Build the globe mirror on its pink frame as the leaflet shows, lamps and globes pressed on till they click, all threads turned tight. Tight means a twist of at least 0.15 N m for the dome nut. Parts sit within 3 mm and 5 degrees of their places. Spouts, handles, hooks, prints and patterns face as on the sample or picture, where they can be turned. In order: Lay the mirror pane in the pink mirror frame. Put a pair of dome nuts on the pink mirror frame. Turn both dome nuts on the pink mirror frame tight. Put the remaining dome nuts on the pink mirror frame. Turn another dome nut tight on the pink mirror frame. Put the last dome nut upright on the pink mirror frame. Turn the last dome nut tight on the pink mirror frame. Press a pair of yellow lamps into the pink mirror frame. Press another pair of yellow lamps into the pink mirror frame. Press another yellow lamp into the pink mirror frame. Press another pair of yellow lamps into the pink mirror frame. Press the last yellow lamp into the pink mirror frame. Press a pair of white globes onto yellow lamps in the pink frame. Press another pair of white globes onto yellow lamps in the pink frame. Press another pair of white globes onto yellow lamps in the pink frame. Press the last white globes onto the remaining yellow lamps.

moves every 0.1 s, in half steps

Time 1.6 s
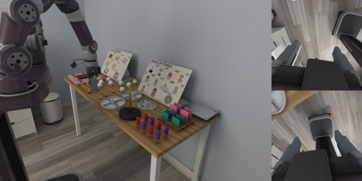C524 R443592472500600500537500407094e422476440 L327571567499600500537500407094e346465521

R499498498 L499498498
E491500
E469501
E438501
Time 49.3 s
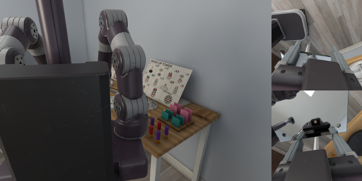C524 R457621452492600501507500600080e479504420 L399621456508600500507500600080e400511410

B509502501
B508502501
B508501501
B507501501
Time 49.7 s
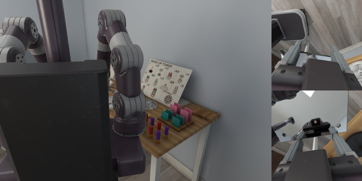C524 R456621455492600500507500600080e478504424 L397621459508600500507500600080e399511414

B505501501
B503501501
hold
hold
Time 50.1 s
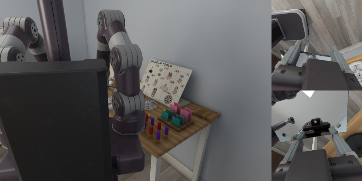C524 R455621457492600500507500600080e477504425 L397621461508600500506500600080e398511415

B502500500
B503500500
B505501500
B506502500
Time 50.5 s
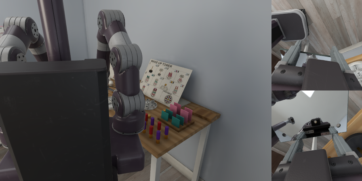C524 R454621458492600500507500600080e476504426 L396621462508600500506500600080e397511416

B507502501
B508501501
B509502501
B510502501
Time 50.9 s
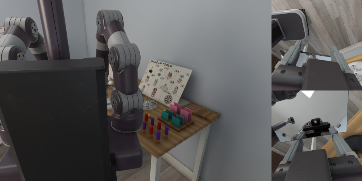C524 R453621461492600500507500600080e475504430 L395621465508600500506500600080e396511419

B510502501
B510502501
B510502501
B510502502
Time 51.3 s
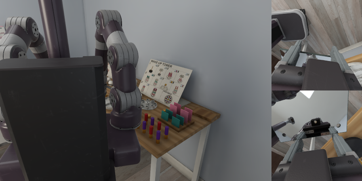C524 R451621465492600500506500600080e473504434 L393621469508600500506500600080e394511423

B510502502
B509502501
B508502500
B506501501
